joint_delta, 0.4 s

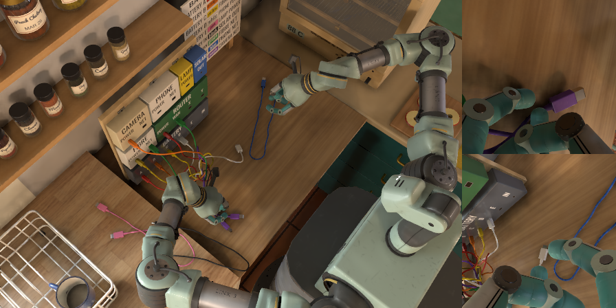R joints 106 64 -107 127 -130 62 30, 521 -240 189, 58 28 -77, -69 -33 -64, 28, tips 0 29 102, 17 9 147, -16 9 147. L joints 86 29 -109 91 -81 74 -105, 435 66 18, -36 -37 -86, -59 -62 51, 20, tips 0 -28 100, 11 -7 146, -11 -6 146. Torso joints 389. Base. Camera 148 435 1333, 27 -36 -89, -77 -64 2

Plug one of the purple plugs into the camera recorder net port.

R500500500500500501500501t500500500i500500500m500500500 L514513508491516528468508t500500501i500500500m493489504 B500500500
